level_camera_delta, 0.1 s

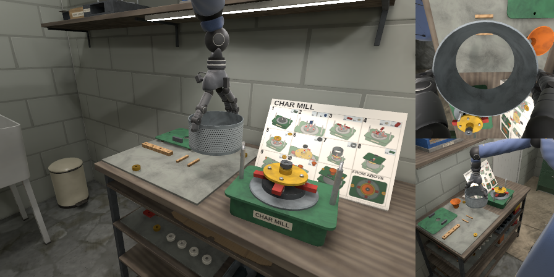R 30 226 783, 1 100 1, 64 -1 77, 152, tips 0 -106 167, 15 107 167, -15 107 167. Base. Camera 433, 0 35 94, 100 -1 0

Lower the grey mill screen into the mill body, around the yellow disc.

R510463483500499500500t500518509i500484508m500485507 B500500500
